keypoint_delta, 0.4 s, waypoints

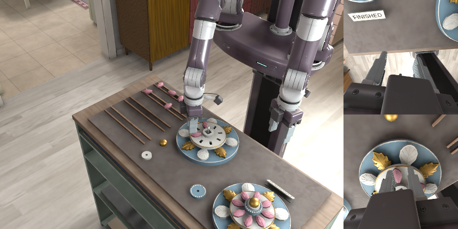R 75 872 929, 0 100 1, -13 -1 99, 28. L 359 800 818, 0 100 0, -45 0 89, 54. Base. Camera 1834, 0 66 75, 100 0 0

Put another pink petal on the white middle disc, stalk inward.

R415496630502500492504499512 L499500501501500499500500499 B500500500
